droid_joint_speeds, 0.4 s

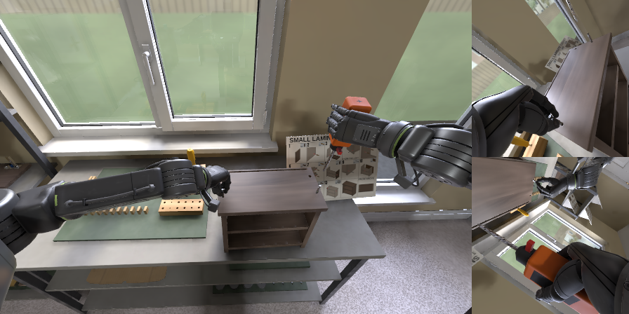R joints 88 85 -81 130 43 -23 -32, 539 -263 1241, 97 -17 -19, 17 98 -1, 24, tips 11 12 106, 18 54 106, 3 44 100, -10 44 97, -26 66 93. L joints 75 39 -85 117 41 -59 51, 514 23 1036, 16 -8 -98, -80 57 -18, 0, tips 12 -33 105, 20 -46 105, 5 -46 105, -8 -34 51, -18 -33 47. Torso joints 800. Base. Head -2 40. Camera 139 -4 1480, 76 -3 -64, -3 -100 0

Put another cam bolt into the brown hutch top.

[0.00, 0.00, 0.00, 0.00, 0.00, 0.00, 0.00, 0.88, 0.000, 0.000, 0.000, 0.000, 0.000, 0.000, 0.000, 0.000, 0.000, 0.000, 0.000, 0.000, 0.000, 0.000, 0.000, -0.01, 0.00, 0.00, -0.02, -0.01, 0.02, -0.01, 1.00, 0.000, 0.000, 0.000, 0.000, 0.000, 0.000, 0.000, 0.000, 0.000, 0.000, 0.000, 0.000, 0.000, 0.000, 0.000, 0.000, 0.000, 0.000, 0.000, 0.00, 0.00]
